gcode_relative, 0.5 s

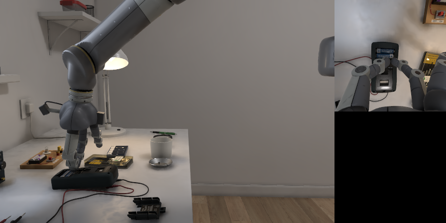R 643 482 59, 18 5 -98, 71 -70 10, 1, tips 0 -12 175, 30 122 159, 0 12 178, -30 125 157. Camera -101 808 313, 74 -66 -15, -66 -75 0

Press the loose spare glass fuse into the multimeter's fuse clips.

G91 G1 X0.6 Y1.2 Z29.0 A0.0 B0.0 C0.0 S31.0
M100 (thumb) 0.0 -10.0 -1.5
M100 (middle) 0.0 8.7 -0.1
